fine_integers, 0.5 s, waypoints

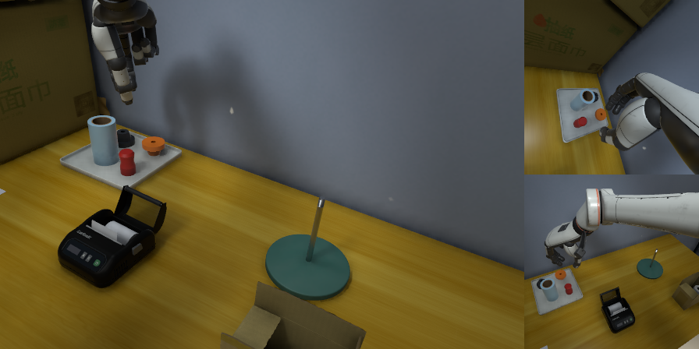R 591 423 961, 11 -6 -99, 41 91 -1, 42, tips 22 36 176, 33 98 177, 9 100 177, -14 57 92, -30 56 84. Camera 260 -281 1262, 61 58 -54, 73 -68 10
59129,42348,96054,6290,29522,-532,4179,2210,3597,17562,3304,9836,17725,895,9977,17714,-1431,5683,9236,-3040,5550,8367

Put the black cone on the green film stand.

63544,55968,89297,-2919,29569,365,5011,2146,3032,17666,3358,10242,17791,895,10164,17779,-1443,5682,9438,-2983,5546,8556
